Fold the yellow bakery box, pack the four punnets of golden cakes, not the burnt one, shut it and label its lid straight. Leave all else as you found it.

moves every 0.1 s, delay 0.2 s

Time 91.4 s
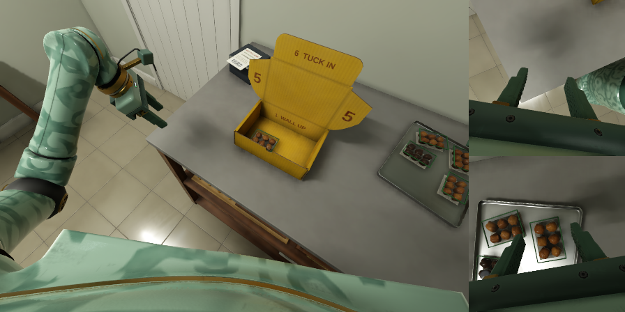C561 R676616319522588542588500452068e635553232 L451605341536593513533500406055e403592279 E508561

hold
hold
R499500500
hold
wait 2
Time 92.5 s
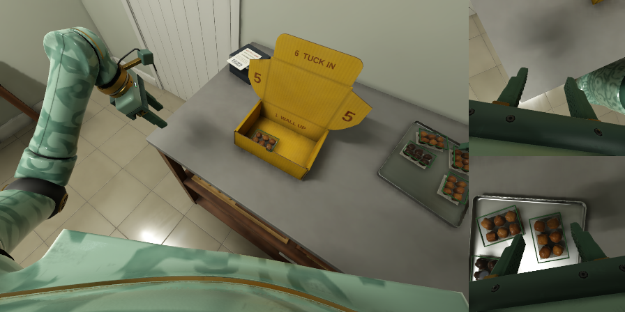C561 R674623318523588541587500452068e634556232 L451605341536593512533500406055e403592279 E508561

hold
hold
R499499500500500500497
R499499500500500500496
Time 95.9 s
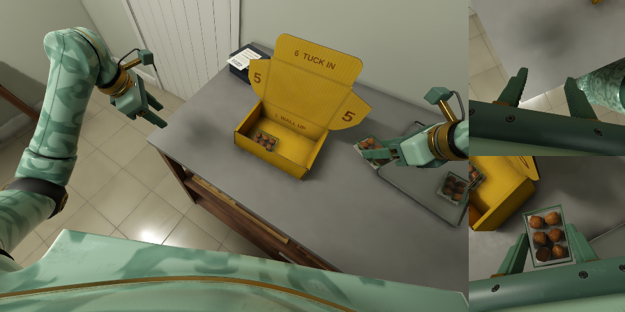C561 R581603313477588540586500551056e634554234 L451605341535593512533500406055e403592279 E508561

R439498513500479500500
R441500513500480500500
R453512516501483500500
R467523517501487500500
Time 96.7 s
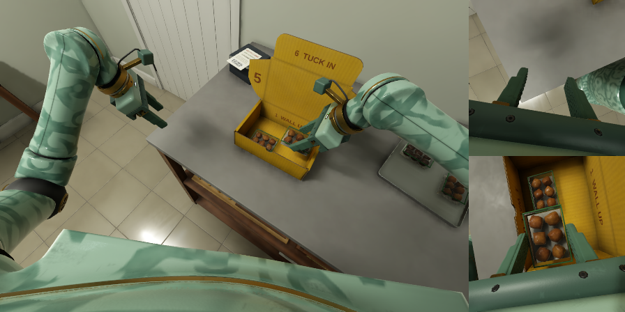C561 R543610324461588525554500584056e616572261 L451605341535593512533500406055e403592279 E508561

hold
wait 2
R502500499
hold
hold
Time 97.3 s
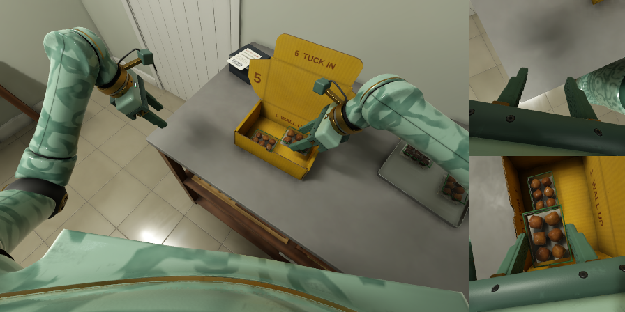C561 R543610324460588525554500584056e616572261 L451605341536593512533500406055e403592279 E508561

R500499500
hold
R500508500
R500524499
R500535499
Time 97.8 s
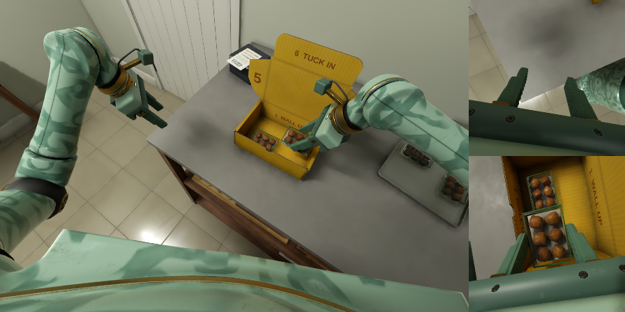C561 R544610324460588526554500584056e616573261 L451605341536593512533500406055e403592279 E508561

R499537500
R500531500
R500523500
R500513500
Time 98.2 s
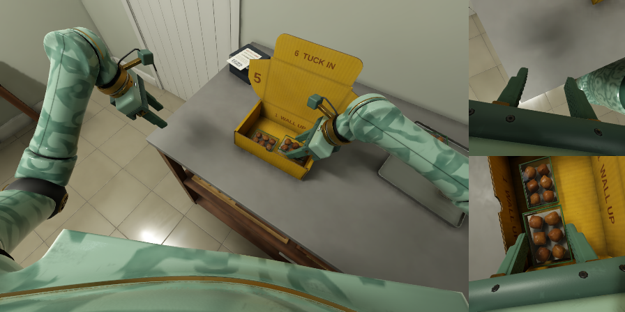C561 R544622324460588525554501584056e614578258 L451605341536593512533500406055e403592279 E508561

R500505499
hold
hold
hold
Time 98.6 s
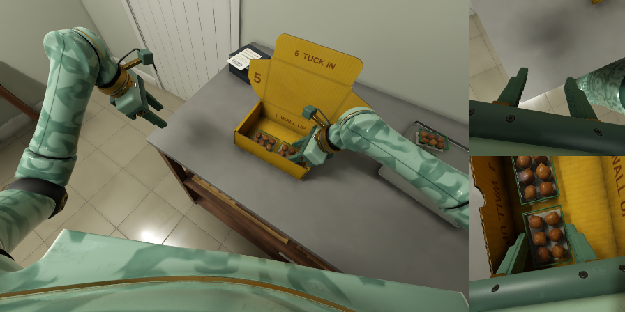C561 R544629324460588525554500584056e613581256 L451605341536593512533500406055e403592279 E508561

hold
hold
R500500500500500500506
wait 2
R500499499
R499486498
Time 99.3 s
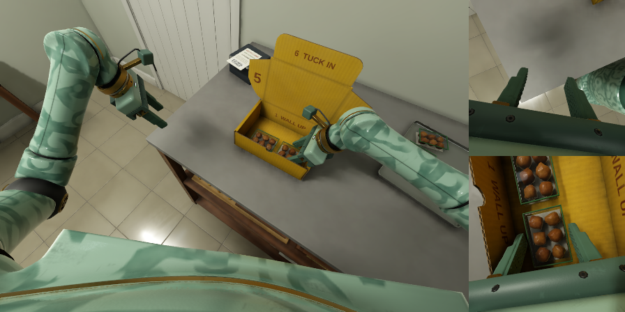C561 R544629324460588525554500584062e613581256 L451605341536593512533500406055e403592279 E508561

R498464497
R501447494500500499503
R507442491
R522453487499501499509
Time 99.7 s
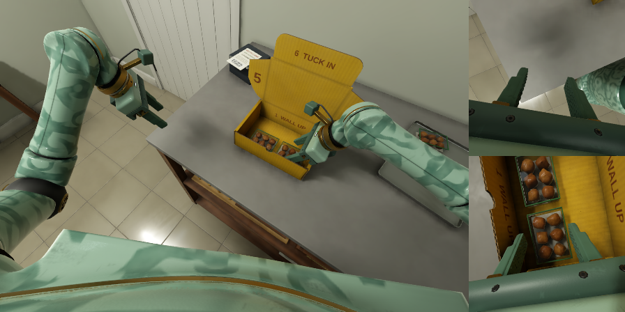C561 R543620323460588526554500584062e616575259 L451605341536593512533500406055e403592279 E508561

R542472483498502498500
R556489480497502497510
R561498479497502497500
R562501479497503497507
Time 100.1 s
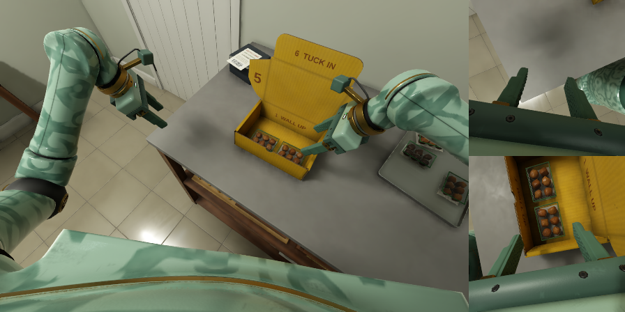C561 R556603318463590525556500583083e627563251 L451605341536593512533500406055e403592279 E508561

R561501480497503497500
R562501481497503497500
R563502483497502497500
R563503485498502497500
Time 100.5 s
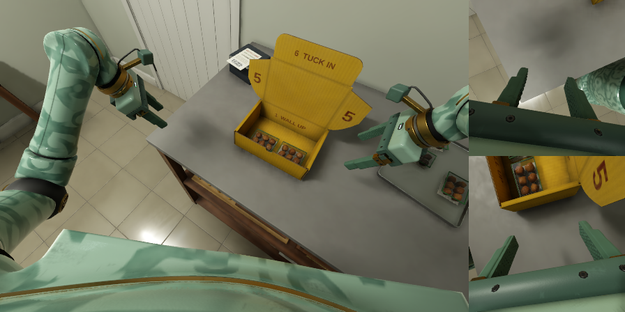C561 R578604310468592523559500581090e634554236 L451605341536593512533500406055e403592279 E508561

R563503487498503497500
R562502487498503497503
R562502487497503497500
R563503487497502497500
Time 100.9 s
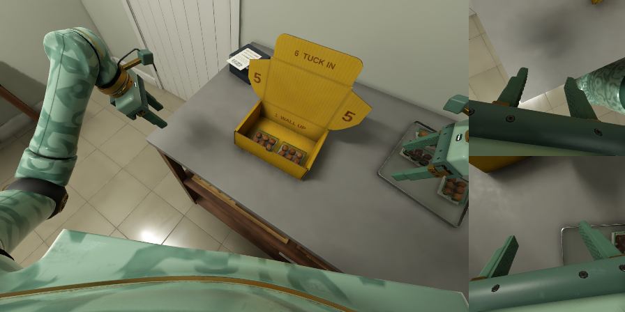C561 R608605303473594521562501578091e637539221 L451605341536593512533500406055e403592279 E508561

R563503487498502496500
R563504487498503496500
R562505488498503496500
R556514494498502497500
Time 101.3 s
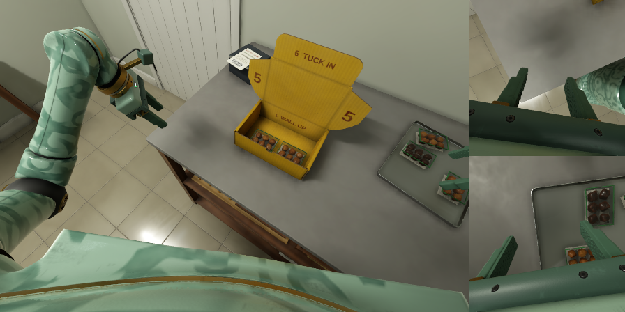C561 R634606297478596519565500576093e637535218 L451605341536593512533500406055e403592279 E508561

R544530505
R528533510499501498500
R511519507
hold
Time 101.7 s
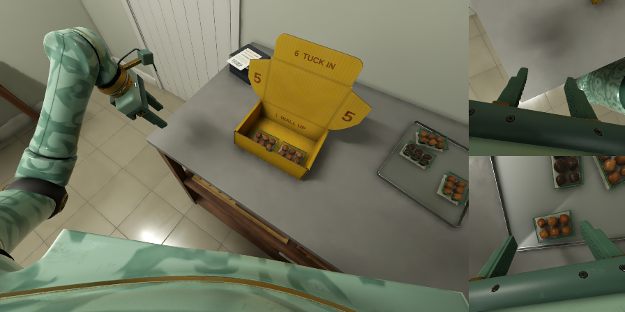C561 R656614296481597517567500574093e637544225 L451605341536593513533500406055e403592279 E508561

R499499500
hold
hold
hold
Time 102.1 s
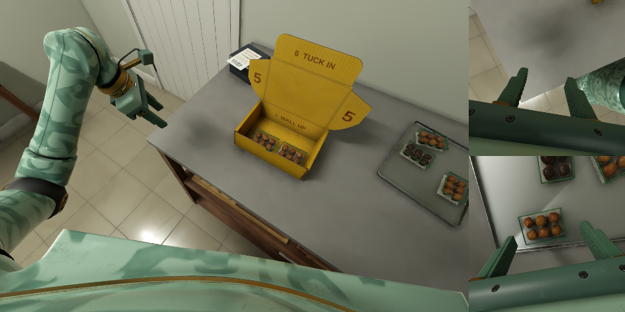C561 R658616297482597517567500574093e637545225 L451605341536593513533500406055e403592279 E508561

hold
R498500499
hold
hold
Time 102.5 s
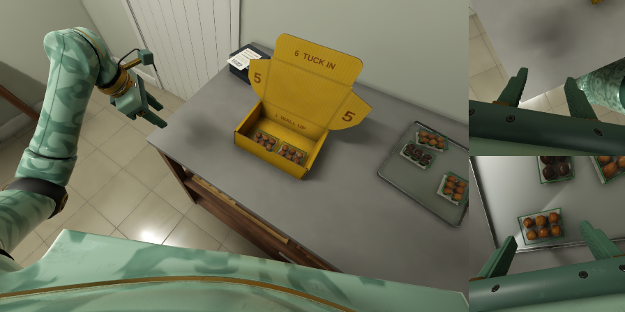C561 R657617297482597517567500574093e637545225 L451605341536593512533500406055e403592279 E508561

R500499500
hold
R499502500
R495513498
R491526496500501500500
R493529497
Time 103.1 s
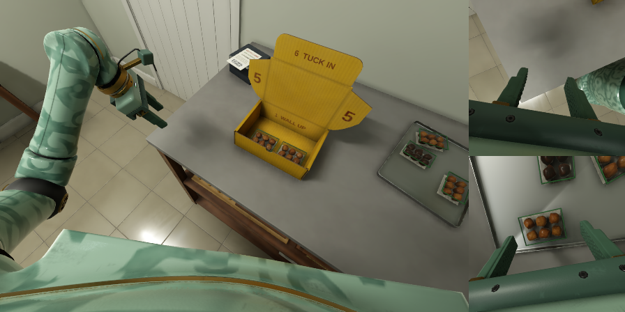C561 R657618297482597517567499574093e637546225 L451605341536593512533500406055e403592279 E508561

R497525499
R500514500
R500505499
hold
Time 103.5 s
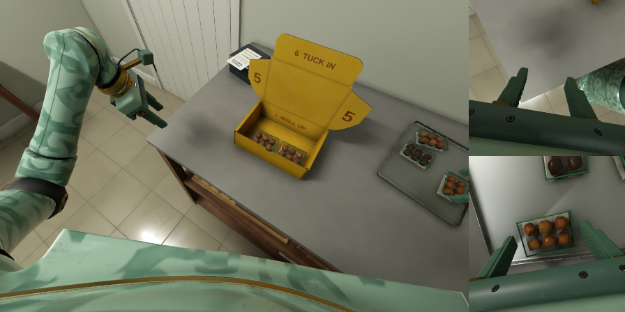C561 R655628296482597517568500574093e636549226 L451605341536593512533500406055e403592279 E508561

R500499500500500500497
R500499500
hold
R500499500500500500497
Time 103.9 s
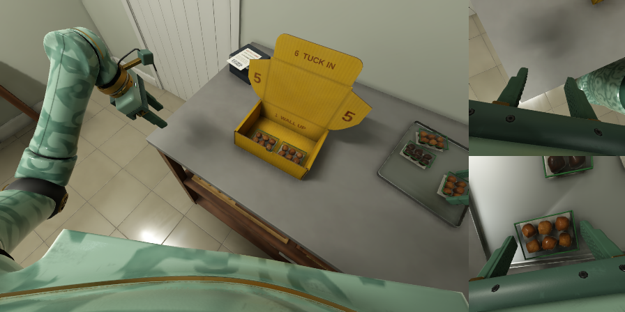C561 R655629296483597517568500573092e636550226 L451605341536593512533500406055e403592279 E508561

hold
R500500500500500500497
hold
R499499499500500500497
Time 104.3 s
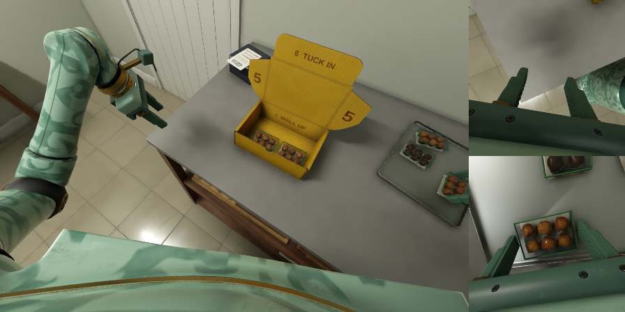C561 R655629296482597517568500574087e636550226 L451605341536593512533500406055e403592279 E508561

hold
R500499500500500500497
R500500500
hold
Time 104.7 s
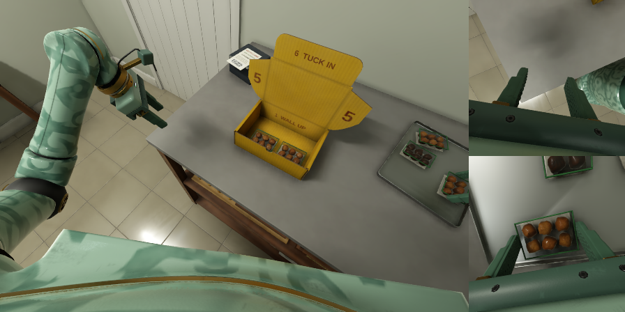C561 R655629296482597517568500573081e636550226 L451605341536593512533500406055e403592279 E508561

hold
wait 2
R500475500
R499452500500501500500
R491442500500504500500
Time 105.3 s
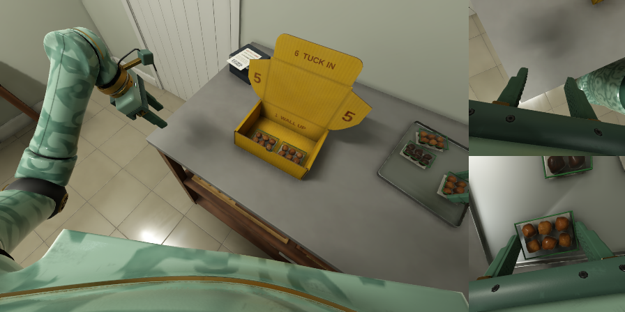C561 R655629296482597516568500574080e636550226 L451605341536593512533500406055e403592279 E508561

R478450502500508500500
R463467506500514500500
R450484508500519501500
R443494508499522501500
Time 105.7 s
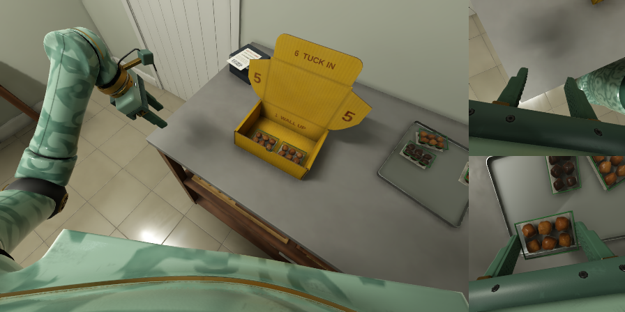C561 R646606298485597519576499565080e637536219 L451605341536593512533500406055e403592279 E508561

R441497509499523501500
R442498509500522500500
R442498509500522500500
R442498509500523501500
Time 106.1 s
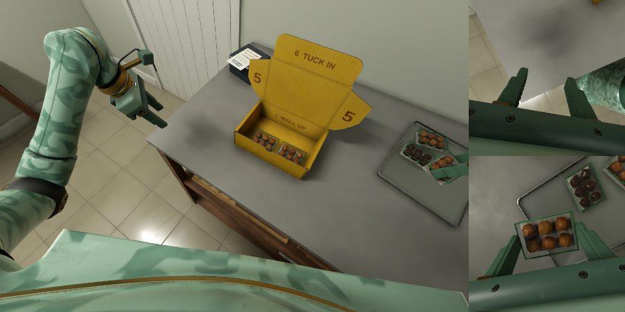C561 R622605302492597522593499538080e637537220 L451605341535593512533500406055e403592279 E508561

R442498510500523501500
R442498511500522500500e492535538
R443498514500521500500
R445498520501519500500
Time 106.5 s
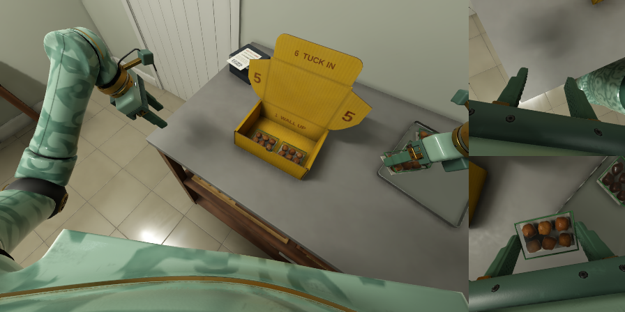C561 R601604305498597524600500510080e637546227 L451605341535593512533500406055e403592279 E508561

R447498525500516501500
R449497529500514501500
R451498532500513500500
R451498533501513500500
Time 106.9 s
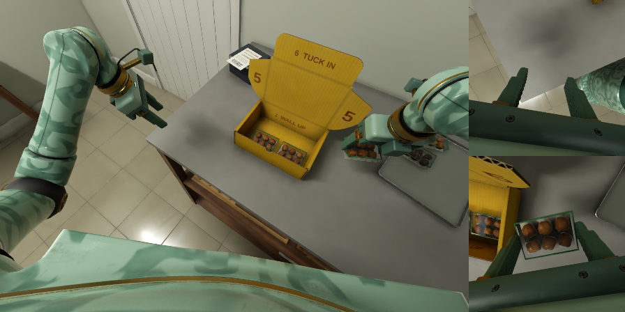C561 R575604316504597524598500482080e625562256 L451605341535593512533500406055e403592279 E508561

R451498533501512500500
R452497533500512501500e454501546
R452498533500512501500e451499541
R451499532501512501500e449497537
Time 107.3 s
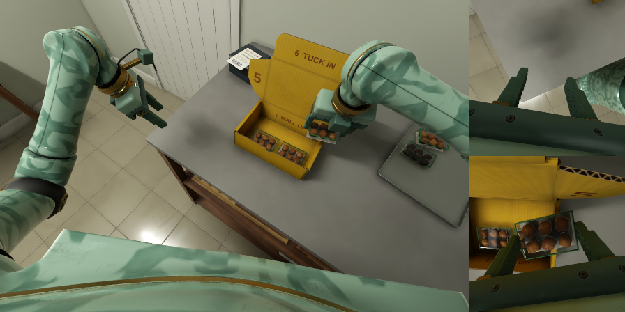C561 R557603329509597523594499466080e612563273 L451605341535593512533500406055e403592279 E508561

R453501532501512500500e448496531
R462513531501510501500e452504521
R474524527501508501500e461512509
R488520515
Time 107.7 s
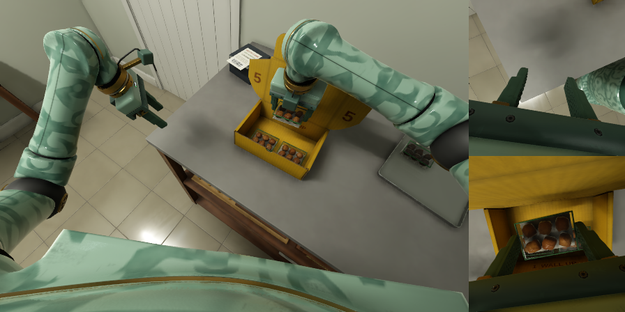C561 R536605345513597521586499449080e586562292 L451605341535593513533500406055e403592279 E508561

R497508505
hold
hold
hold
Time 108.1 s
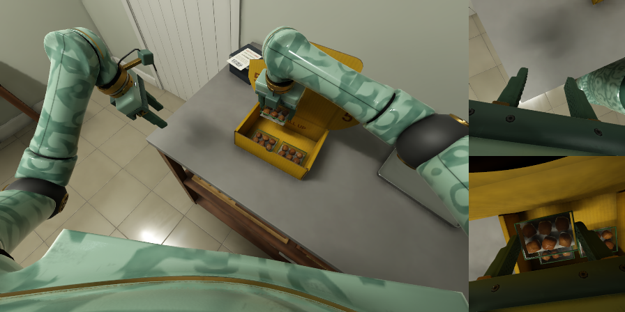C561 R532610349513597521584500446080e580565292 L451605341535593513533500406055e403592279 E508561

hold
R501500499
R501500499500501500500
hold
hold
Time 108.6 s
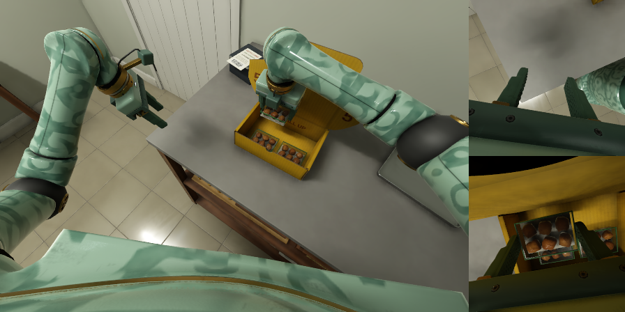C561 R533610349513597521584500446080e580565292 L451605341536593512533500406055e403592279 E508561

R499516503
R498532506
R498540504
R499536501
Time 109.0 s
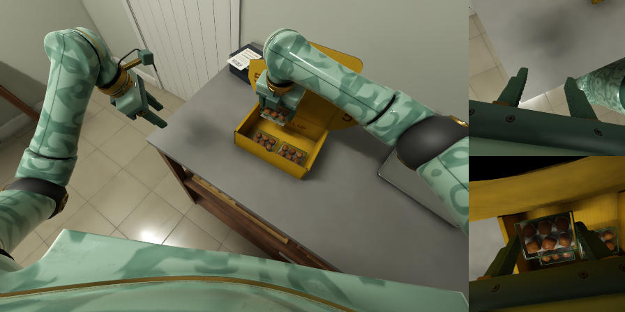C561 R533615350513597520584500445080e578568291 L451605341536593513533500406055e403592279 E508561

R500528499500500500500
R500519500
R500510500
hold
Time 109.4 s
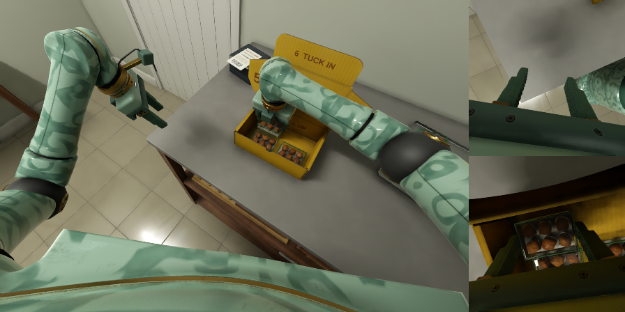C561 R532629351513597520584500445080e576574289 L451605341536593512533500406055e403592279 E508561

hold
hold
hold
hold
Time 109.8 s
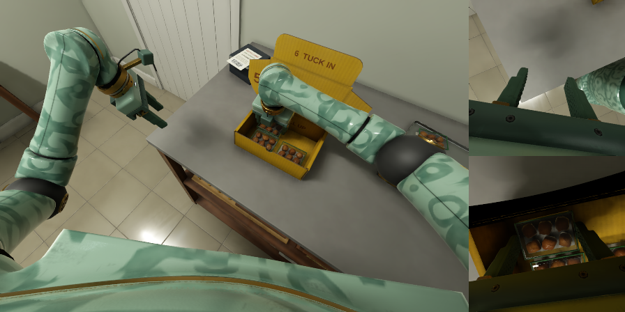C561 R532630351513597520584500445080e576574289 L451605341536593512533500406055e403592279 E508561

hold
R500499500500500500506
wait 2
R500500499
R499487498
R498465496
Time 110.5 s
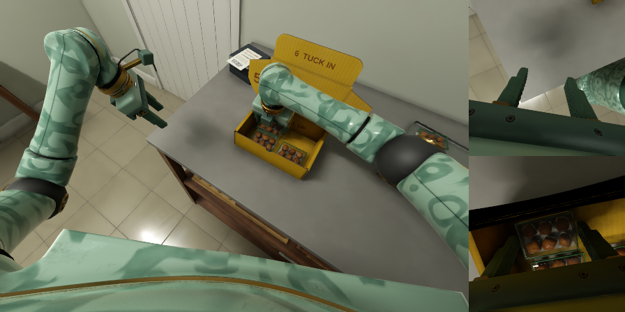C561 R532630351513597520584500445086e576574289 L451605341536593512533500406055e403592279 E508561

R501447494
R506442489
R519452482501499499503
R536472474502499499500
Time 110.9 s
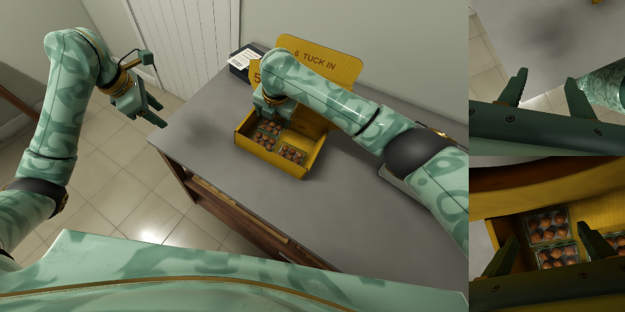C561 R532615349513597521584500445086e580567291 L451605341536593512533500406055e403592279 E508561

R549489467502499499500
R554497465502499498500
R554499465501498498500
R554501465501498498500
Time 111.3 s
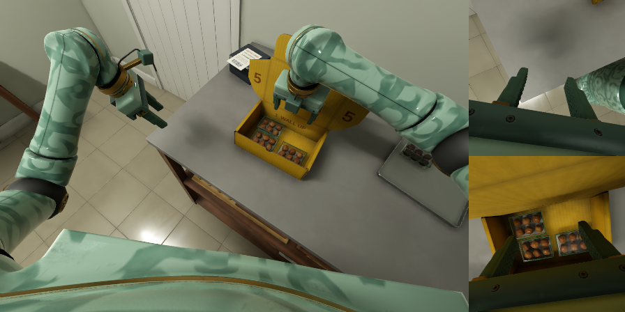C561 R548604338514596524585501447089e601563283 L451605341536593512533500406055e403592279 E508561

R555501464502499498503e547499452
R555501464502499499500e543497446
R555501467502498499500
R557501472502498498500
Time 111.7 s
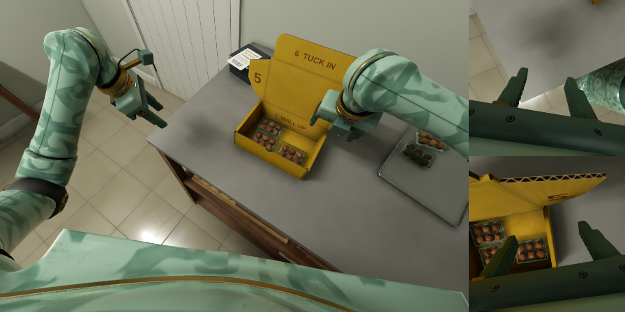C561 R567604325515595528586501449090e616563269 L451605341536593512533500406055e403592279 E508561

R560502483502499498500
R561502499502499498500
R561502512503498498500
R561501519504498498500
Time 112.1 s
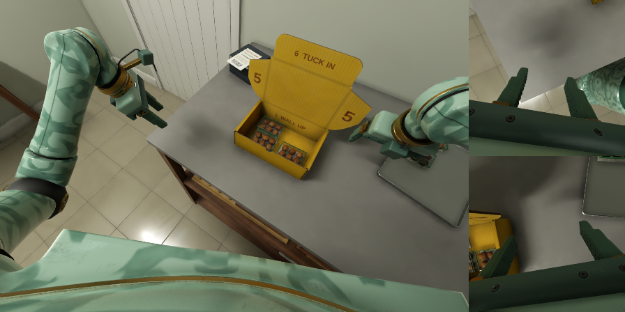C561 R594604314517593532587501451092e633555241 L451605341536593512533500406055e403592279 E508561

R561501520504498498500
R561502520504497497500
R560502521504497497500
R559502521504498498500
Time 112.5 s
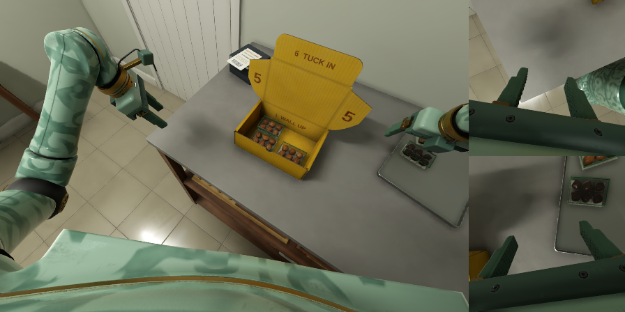C561 R617605320518591536589501454092e635551234 L451605341536593512533500406055e403592279 E508561

R559502522504498498500
R559503522504498498500
R552513523504498498500
R541529524
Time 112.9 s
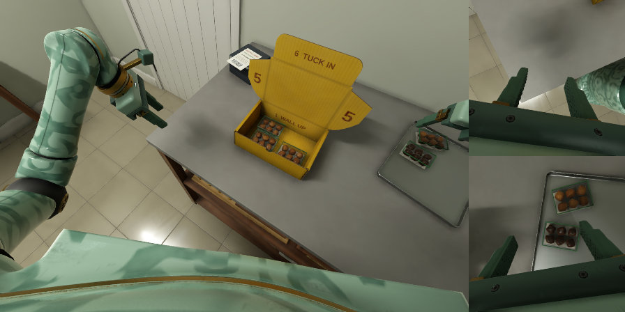C561 R645606330519588543591500458092e634552236 L451605341536593513533500406055e403592279 E508561

R525532520
R510519511
hold
hold
